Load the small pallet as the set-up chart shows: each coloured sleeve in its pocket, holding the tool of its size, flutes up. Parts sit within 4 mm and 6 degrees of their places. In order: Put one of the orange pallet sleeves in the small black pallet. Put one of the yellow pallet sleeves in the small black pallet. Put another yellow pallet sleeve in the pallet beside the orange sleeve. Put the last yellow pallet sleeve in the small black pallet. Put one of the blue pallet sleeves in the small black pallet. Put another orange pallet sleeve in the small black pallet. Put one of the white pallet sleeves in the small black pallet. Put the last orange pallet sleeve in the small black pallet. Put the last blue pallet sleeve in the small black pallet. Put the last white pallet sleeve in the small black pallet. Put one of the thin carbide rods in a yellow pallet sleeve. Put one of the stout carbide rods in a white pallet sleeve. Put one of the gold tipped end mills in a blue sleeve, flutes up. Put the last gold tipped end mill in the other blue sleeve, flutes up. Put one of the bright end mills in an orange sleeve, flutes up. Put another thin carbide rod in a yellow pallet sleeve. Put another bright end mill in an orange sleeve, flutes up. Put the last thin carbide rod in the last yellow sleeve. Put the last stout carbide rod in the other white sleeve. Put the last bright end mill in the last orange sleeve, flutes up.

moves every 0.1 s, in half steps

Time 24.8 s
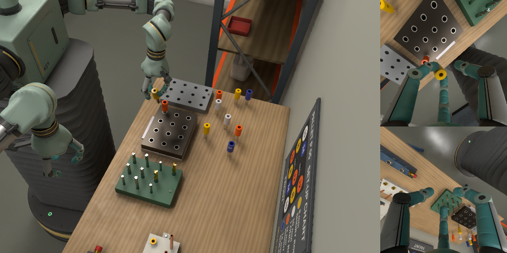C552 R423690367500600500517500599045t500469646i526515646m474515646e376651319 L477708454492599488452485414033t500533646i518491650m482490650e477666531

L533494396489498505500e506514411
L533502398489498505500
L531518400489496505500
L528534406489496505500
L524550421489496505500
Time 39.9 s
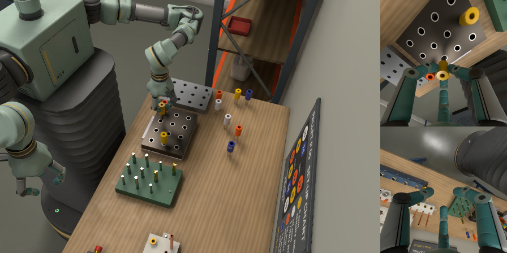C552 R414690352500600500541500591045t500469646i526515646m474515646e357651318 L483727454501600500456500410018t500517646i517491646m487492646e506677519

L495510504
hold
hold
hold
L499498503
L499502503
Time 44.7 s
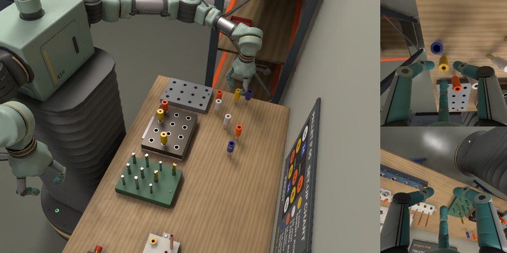C552 R414689353500600500541500591045t500469646i526515646m474515646e357651318 L562734492500600500517500402044t500530646i526485646m474485647e504671533

L498498501
hold
L498506501t500496500i496502500m504502500
L496524501
L496536500i496502500m504502500
L496540501t500496501i496502500m504502500
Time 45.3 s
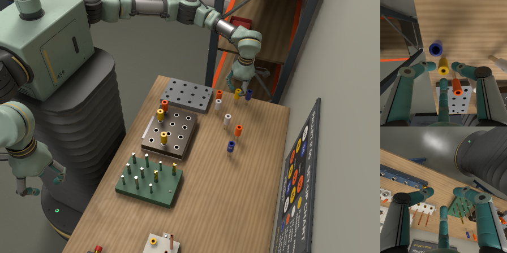C552 R414689353500600500541500591045t500469646i526515646m474515646e357651318 L562737491500600500517500402037t500526646i523487646m477487647e504673532

L498530501i496502500m504502500
L498520501t500496500i496502500m504502500
L498510501t500495500i496502500m504503500
Lt500494500i496502500m504503500
Li496502500m504503500
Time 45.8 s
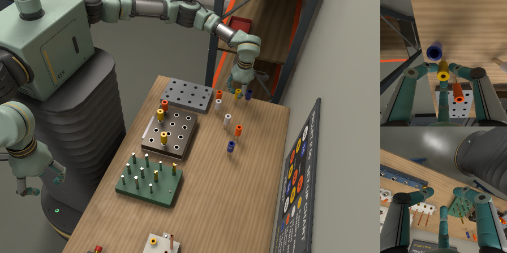C552 R414689353500600500541500591045t500469646i526515646m474515646e357651318 L562741491500600500518500402023t500519647i517490647m483490647e504676532

Lt500495500i496503500m505502500
L498496501t500499500i499501500m501500500
L498492501t500495498i494503497m506503497
L496478501500504500500t500491496i489506494m511506494
L494452500500510500500t500488494i486508492m515508492
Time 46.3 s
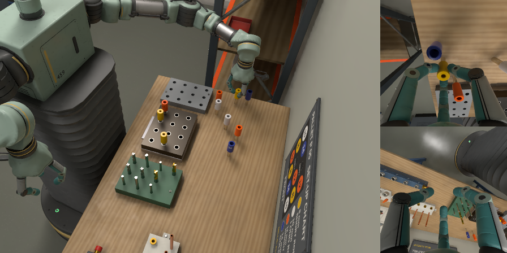C552 R414690353500600500541500591045t500469646i526515646m474515646e357651318 L562740491500600500517500401019t500517647i516491647m484491646e504675532

L483420496500518500500m514508492
L465392487500524500500t500490495
L437384475500530500500
L411394463500532500500m513507493
L388418453500532500500
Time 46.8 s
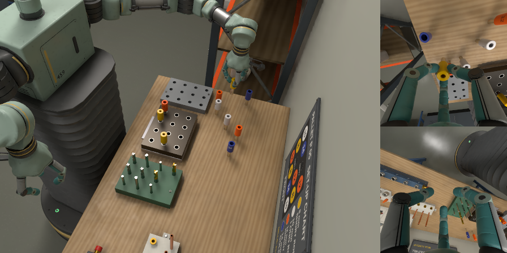C552 R414689353500600500541500591045t500469646i526515646m474515646e357651318 L552721487501600500499500400018t500516646i516491646m485492646e503665538

L372442446501532502500e493486522
L365464442501532502500
L360480440501532502500
L359494438499532503500
L356502437499532503500
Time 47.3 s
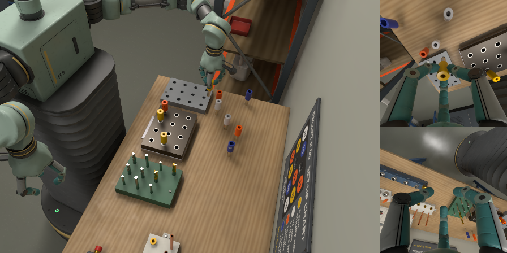C552 R414689353500600500541500591045t500469646i526515646m474515646e357651318 L526715475501600500477500403018t500516646i516491646m485492646e502664541

L359512438499532503500
L360522440501532502500
L372536446501532502500
L393554455501532502500
L424560469498532501500
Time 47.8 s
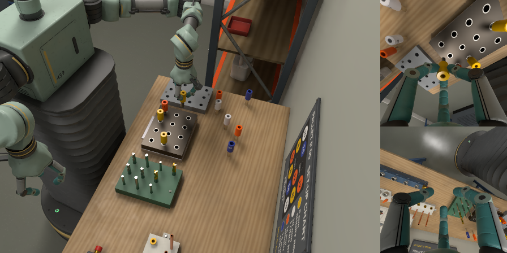C552 R414690352500600500541500591045t500469646i526515646m474515646e357651318 L501722464500600501457501410018t500516646i516491646m485492646e504669534

L455556483498532501500
L478538493498528501500
L494520500
L499508503
hold
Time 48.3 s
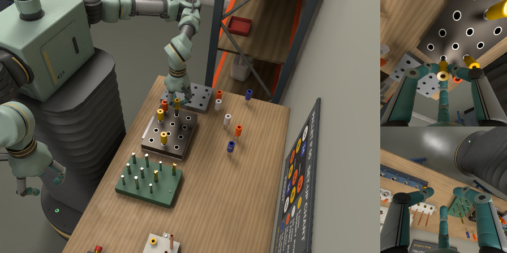C552 R414690353500600500541500591045t500469646i526515646m474515646e357651318 L498728462500600500444500417018t500516646i516491646m485492646e504673532

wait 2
Li486508492
L498500501
L498504501
L498508501
L498510501
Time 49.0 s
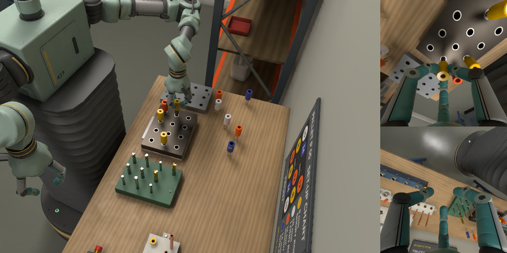C552 R414690353500600500541500591045t500469646i526515646m474515646e357651318 L498730462500600500444500417018t500516646i516491646m485492646e504674532

L499512503
L499512503
L497512503
L497510503
L497510503
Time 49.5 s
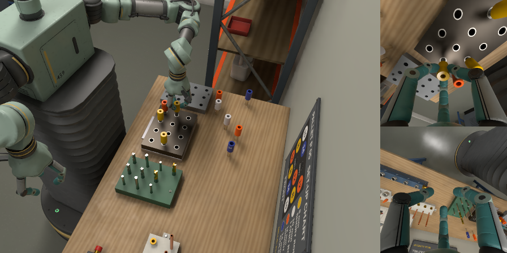C552 R414690353500600500541500591045t500469646i526515646m474515646e357651318 L498732462500600500444500417018t500516646i516491646m485492646e504675532

L497510503
L497512503e496516500
L499512503
L499512503
L499510503
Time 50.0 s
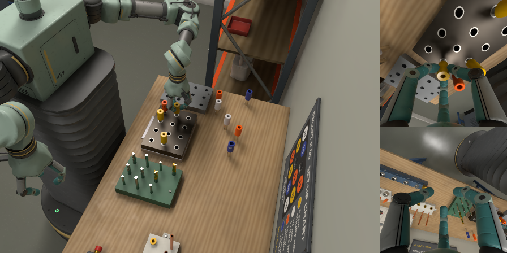C552 R414689353500600500541500591045t500469646i526515646m474515646e357651318 L497735462500600500444500417018t500516646i516491646m485492646e503678533

L499508503
hold
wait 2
L499496503t500495498i493504497m506503497
L499488503t500500501i499500500m501500500
L499466503t500502500i501499500m499499500
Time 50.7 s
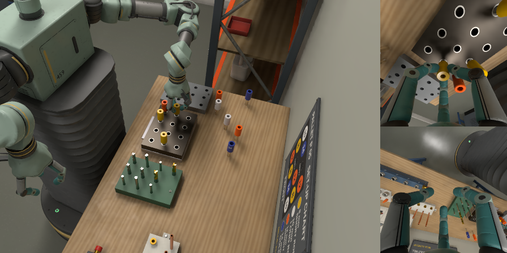C552 R414690353500600500541500591045t500469646i526515646m474515646e357651318 L497736463500600500444500417020t500517647i516491647m484491646e503678533

L504444505t500503500i502499500m498499500
L526430512t500503499i503498499m497498499
L551430521500498500500t500508500i507496500m493496500
L584446535t500510500i508495500m491495500
L608464542499496498500t500509500
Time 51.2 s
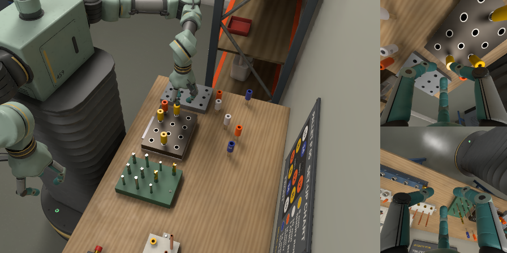C552 R414690352500600500541500591045t500469646i526515646m474515646e357651318 L502726464500600500445500417031t500523647i521488646m480488646e504670535

L626482551i504498500
L631492553
L634498554499498498500
L634500554499498498500
L634502554501496497500
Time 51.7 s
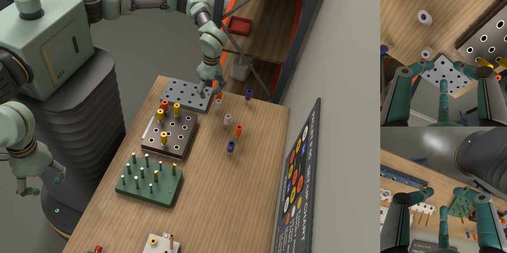C552 R414690353500600500541500591045t500469646i526515646m474515646e357651318 L529723474500600499446500416044t500530647i526485647m474485646e503665540

L634502554
L633502552
L633502552499498496500
L631508551
L628516550499496496500
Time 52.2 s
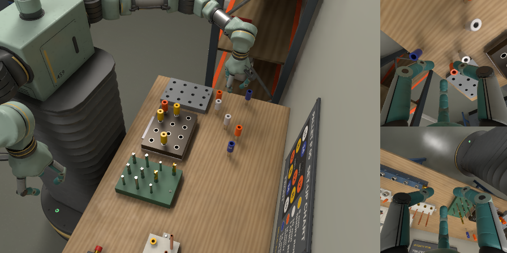C552 R414690353500600500541500591045t500469646i526515646m474515646e357651318 L556724484501600499448500415044t500530647i526485647m474485646e505663534

L611530544
L588542535500496496500
L554546524
L527540513
L508526505501498497500
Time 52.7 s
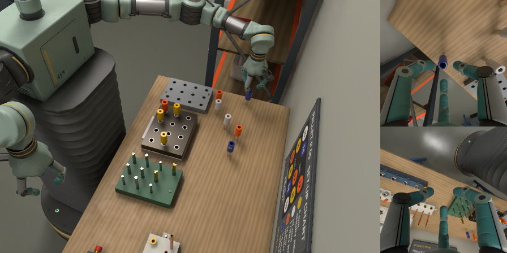C552 R415690353500600500541500591045t500469646i526515646m474515646e357651318 L573731491502600499450500414044t500530647i526485647m474485646e508666521

hold
hold
hold
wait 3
L496496500
hold
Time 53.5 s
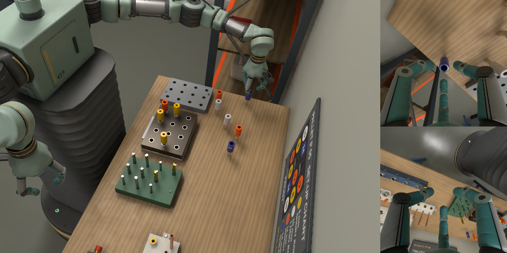C552 R414690353500600500541500591045t500469646i526515646m474515646e357651318 L574733491503600500450501413044t500530647i526485647m474485646e508667520

hold
hold
L494516502t500496500i496502500m503502500
L495534504t500495500m504502500
L495544504t500495500i496502500
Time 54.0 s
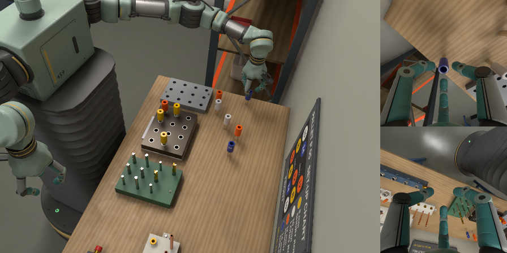C552 R414689353500600500541500591045t500469646i526515646m474515646e357651318 L573735491503600500450501413039t500527647i524486647m476486646e507668520

L497540503t500495500i496502500m504502500
L496528501t500495500i496502500m504502500
L496516501t500495500i496502500m504502500
Lt500495500i496503500m504502500
L496500501t500495500i496503500m504502500
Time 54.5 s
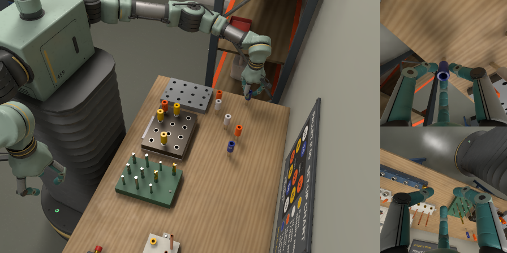C552 R414690353500600500541500591045t500469646i526515646m474515646e357651318 L573741491503600500450501413025t500519647i518489647m482489646e507671519

Lt500495500i496503500m504502500
Lt500495500i495502500m504502500
L496494501t500498499i497502499m503502499
L496488501t500494497i491505496m508505496
L494466500t500491495i487508492m513508493
L488440496t500489494i486508491m514508492e499480515
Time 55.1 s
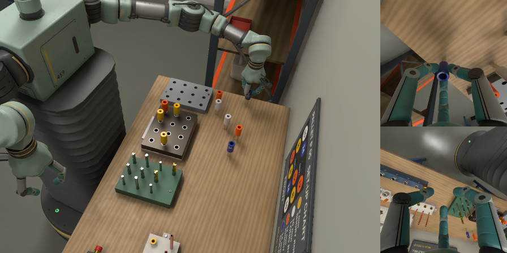C552 R414690353500600500541500591045t500469646i526515646m474515646e357651318 L573740491503600500450501413020t500517647i516491647m484491646e507671520

L466414485t500490495i487508492e499464537
L441400473i487507493m513507493e495458553
L414404460
L394418451
L379438441
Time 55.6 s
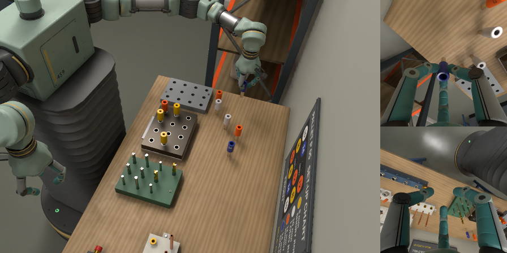C552 R414689353500600500541500591045t500469646i526515646m474515646e356650318 L562723485504600500450502413019t500516646i516491646m484490646e506663531

L371456438
L368470435
L366480433
L363486432
L363492432
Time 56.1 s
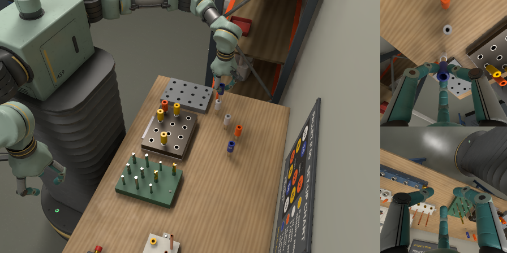C552 R414690353500600500541500591045t500469646i526515646m474515646e357651318 L537717472504600500450502413019t500516646i516491646m484490646e504662536

L363496432500500504500
L366500433e510522460
L366502433e512526448
L366502433e513528439
L366504433m512508493e514528429
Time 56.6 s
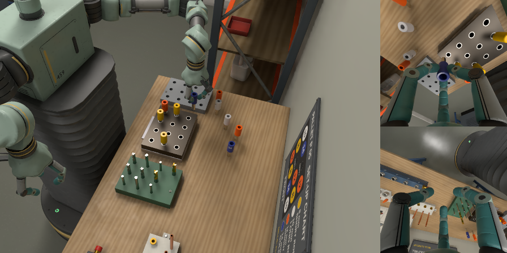C552 R414690353500600500541500591045t500469646i526515646m474515646e357651318 L511717459502600500450501413019t500516646i516491646m484490646e506665529

L366504435e512526414
L368510434e509536407
L371518438
L387532444
L409546458
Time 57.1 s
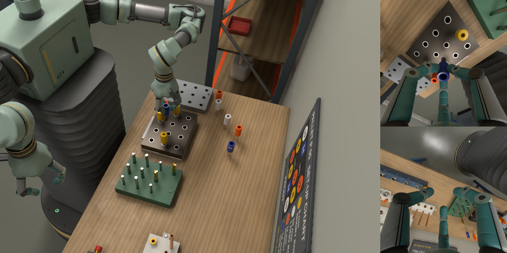C552 R414689352500600500541500591045t500469646i526515646m474515646e357651318 L486720446502600500450501413019t500516646i516491646m484491646e508672511

L441550473
L468544489
L489526498
hold
L499502503
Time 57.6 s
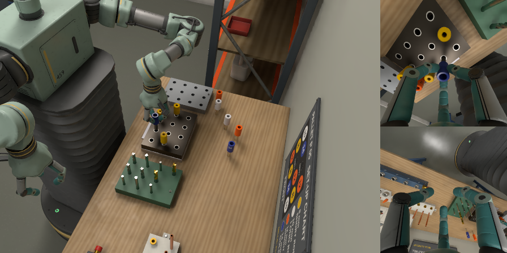C552 R414690352500600500541500591045t500469646i526515646m474515646e357651318 L478728442502600500450501413019t500516646i516491646m484491646e507678505

hold
hold
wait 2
L500498504
L501498504
hold
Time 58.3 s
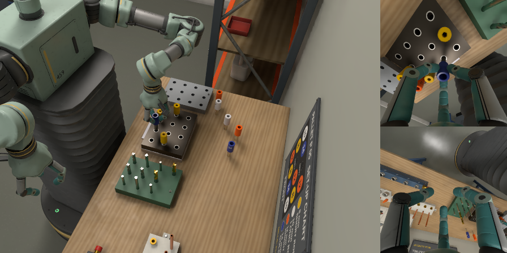C552 R414690352500600500541500591045t500469646i526515646m474515646e357651318 L479728442502600500450501413019t500516646i516491646m484491646e507678505

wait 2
L499498503
L497502503i487506494m512508494
L497506503
L497510503
L497512503
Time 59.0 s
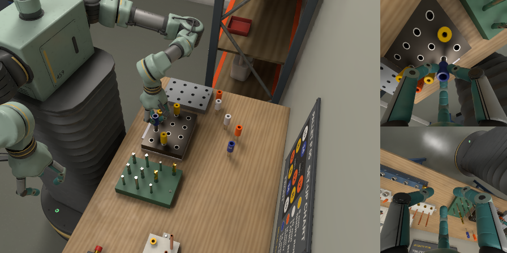C552 R414690352500600500541500591045t500469646i526515646m474515646e357651318 L478729442502600500450501413019t500516646i516491646m484491646e506679505

L499512503
L499512503
L499512503
L499512503
L499512503
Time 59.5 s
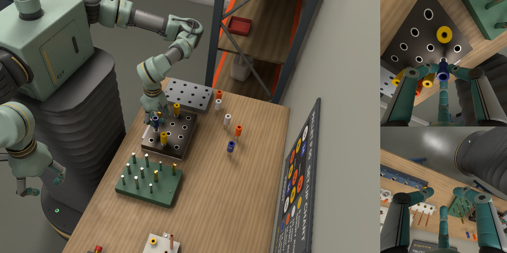C552 R414690352500600500541500591045t500469646i526515646m474515646e357651318 L478733442502600500450501413019t500516646i516491646m484491646e506681506

L501512502
L501512502
L499512503
L499510503
L499510503
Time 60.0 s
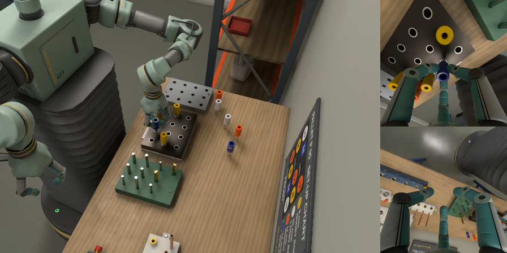C552 R414690352500600500541500591045t500469646i526515646m474515646e357651318 L479735442502600500450501413019t500516646i516491646m484491646e505683506

hold
hold
L499500503
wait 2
L499498503t500495498i493503497m506504497
L499490503t500501500i499500500m501500500
L499468503t500502500i501499500m499499500
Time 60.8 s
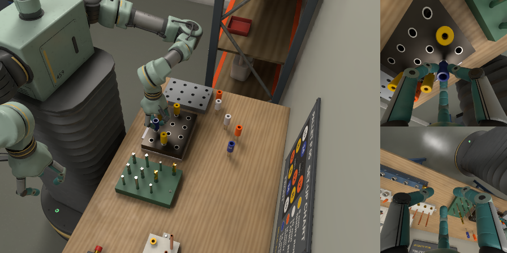C552 R414690352500600500541500591045t500469646i526515646m474515646e357651318 L479736442502600500450501413020t500517646i516491646m483490646e505683506

L503444503500504500500t500503500i502499500m498499500
L524428502500508500500t500503500i503498500m497498500
L552430502500514500500t500508500i507496500m493496500e513448517
L589446503500516500500t500510500i508495500m492496500
L615464504501518502500
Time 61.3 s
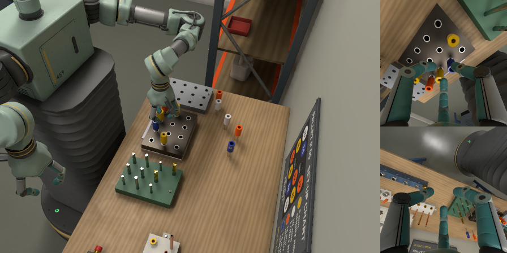C552 R414690352500600500541500591045t500469646i526515646m474515646e357651318 L485725442502600500445501416035t500525646i522487646m477487646e507674508

L633482505501520502500t500505500i504498500m496498500
L639494505500520500500
L643498504500520500500
L643500504499518498500
L643500504500518500500e502486489
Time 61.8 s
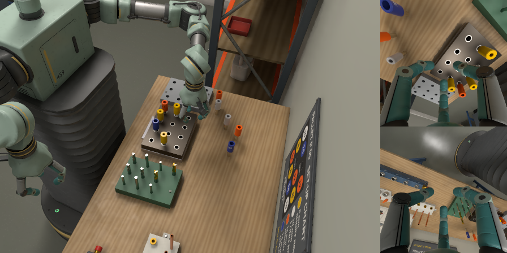C552 R414690352500600500541500591045t500469646i526515646m474515646e357651318 L515723442500600500434501425044t500530646i526485647m474485647e508667512

L641502504498520501500e502488478
L641502504498520501500
L641504504499520498500
L641508504499520498500
L636516504499520498500
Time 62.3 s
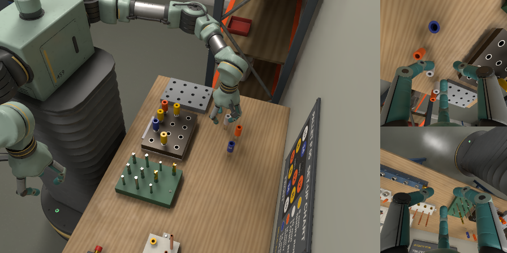C552 R414690353500600500541500591045t500469646i526515646m474515646e357651318 L540724442500600500425500433044t500530646i526485647m473485647e509664506

L617530505499520498500
L591542504499520498500
L557546504499520498500
L529540504499518498500
L510526503499514498500
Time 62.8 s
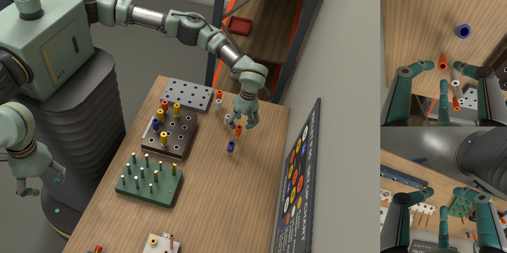C552 R414690352500600500541500591045t500469646i526515646m474515646e357651318 L558732442499600500417499445044t500530646i526485647m473485647e507666492

hold
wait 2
L497498503
hold
L497506503t500495500i496502500m504502500
L497524503
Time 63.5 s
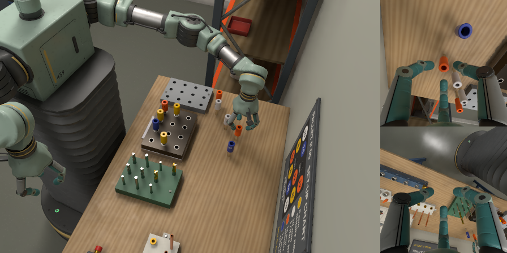C552 R414690352500600500541500591045t500469646i526515646m474515646e356651318 L558734442500600500415500447043t500530646i526485647m474485646e507667491

L495536504i496502500m504502500
L495538504t500495500i496503500m504502500
L497530503t500495500i496503500m504502500
L496520501i496503500m504502500
Lt500495500i496502500m504502500
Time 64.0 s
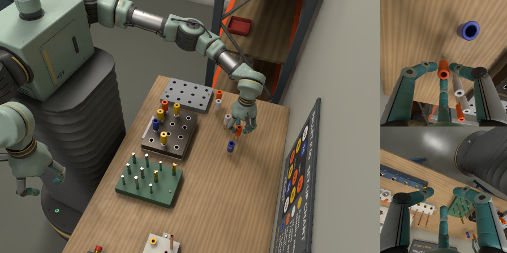C552 R414690352500600500541500591045t500469646i526515646m474515646e357651318 L558740442500600500415500447030t500522646i520489647m479488647e506671490

Lt500495500i496502500m504502500
Li496502500m504502500
Lt500495500i495502500m504503500
Lt500498499i496502498m504502498
L500492504t500494497i491505495m509505495
